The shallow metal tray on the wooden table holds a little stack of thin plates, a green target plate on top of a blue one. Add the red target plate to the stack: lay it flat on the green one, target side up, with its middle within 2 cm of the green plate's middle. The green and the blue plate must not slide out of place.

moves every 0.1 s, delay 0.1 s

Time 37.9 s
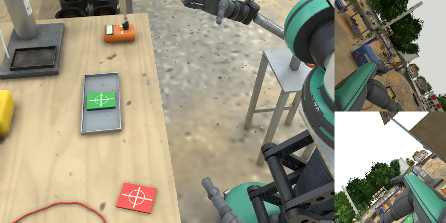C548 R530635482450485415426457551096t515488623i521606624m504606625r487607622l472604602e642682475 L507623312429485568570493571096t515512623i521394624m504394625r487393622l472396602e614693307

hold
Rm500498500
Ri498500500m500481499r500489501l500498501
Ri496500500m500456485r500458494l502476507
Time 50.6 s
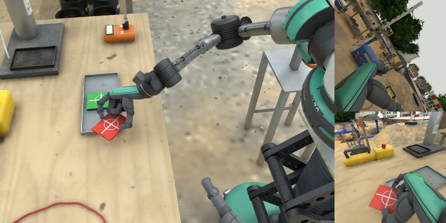C548 R460683412460577450423502564039t516510614i515584614m506545563r489543556l478542551e551661485 L507623312429485568570493571096t515512623i521394624m504394625r487393622l472396602e614693307

R490500524501521500500
R490500524501520500500
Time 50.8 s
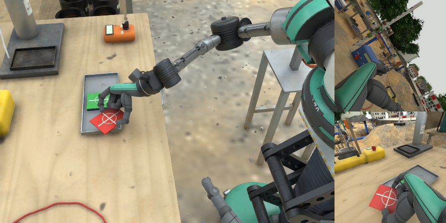C548 R458683418454577457433502575039t516510614i515584614m506545563r489543556l478542551e550661483 L507623312429485568570493571096t515512623i521394624m504394625r487393622l472396602e614693307

R491501524500520500500e494499492
R491501524500520500500e493498491
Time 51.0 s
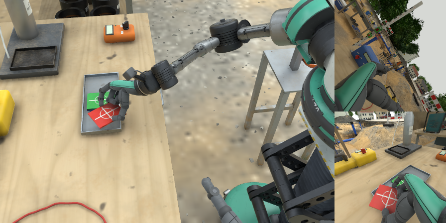C548 R455683423448578464444501583039t516510614i515584614m506545563r489543556l478542551e549661482 L507623312429485568570493571096t515512623i521394624m504394625r487393622l472396602e614693307

R490501525501520500500e493499489
R490502524501520500500e493500487
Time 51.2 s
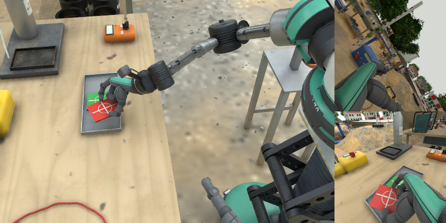C548 R454683428444578472457502590039t516510614i515584614m506545563r489543556l478542551e548661480 L507623312429485568570493571096t515512623i521394624m504394625r487393622l472396602e614693307

R490503524500520500500e492499486
R490507524500518500500
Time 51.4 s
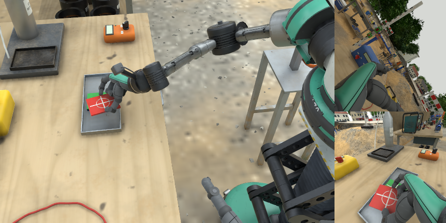C548 R452684433440578480470501595039t516510614i515584614m506545563r489543556l478542551e546661477 L507623312429485568570493571096t515512623i521394624m504394625r487393622l472396602e614693308

R491510523500515500500
R494516516
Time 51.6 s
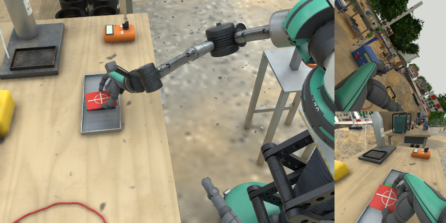C548 R449685439438578487482501598039t516510614i515584614m506545563r489543556l478542551e546661476 L507623312429485568570493571096t515512623i521394624m504394625r487393622l472396602e614693308

R497519509500503500500
R499516504
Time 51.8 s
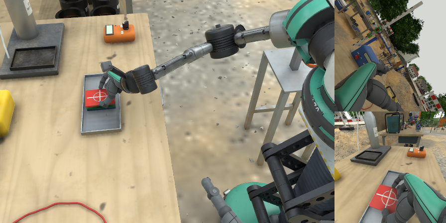C548 R448689442438578490486502599039t516510614i515584614m506545563r489543556l478542551e546662475 L507623312429485568570493571096t515512623i521394624m504394625r487393622l472396602e614693308

R500510501
hold
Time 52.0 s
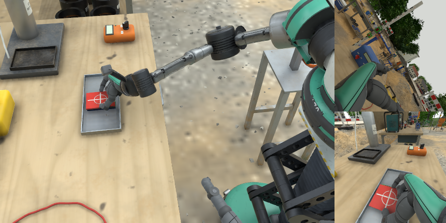C548 R448692443438578491487501599039t516510614i515584614m506545563r489543556l478542551e547663475 L507623312429485568570493571096t515512623i521394624m504394625r487393622l472396602e614693308

hold
R500500500
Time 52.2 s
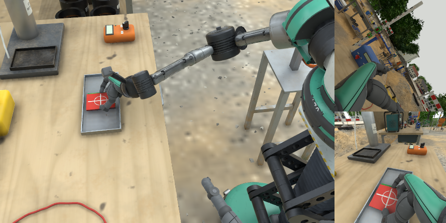C548 R448692442438578490487501599039t516510614i515584614m506545563r489543556l478542551e547663475 L507623312429485568570493571096t515512623i521394624m504394625r487393622l472396602e614693308

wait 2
R500502500
R500503500
R500504500
hold
